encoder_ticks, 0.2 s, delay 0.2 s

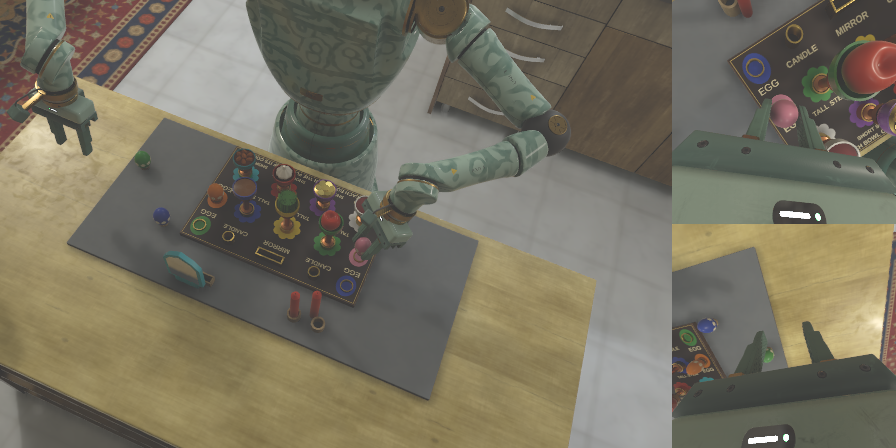R joints 126 54 -124 94 -106 81 13, 569 -352 163, 13 -1 -99, -1 -100 1, 50. L joints 60 66 -61 118 91 -75 -156, 493 263 74, 28 -29 -91, -71 -70 0, 34. Torso joints 226. Base. Camera 1069 330 1096, -50 -12 -86, -37 92 9
3484,2668,638,3116,844,2972,2194,50,2730,2804,1359,3393,3081,1190,273,34,226,0,0,2048

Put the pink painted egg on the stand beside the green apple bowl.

3483,2668,638,3116,844,2972,2194,50,2719,2796,1355,3385,3062,1202,270,33,226,0,0,2048
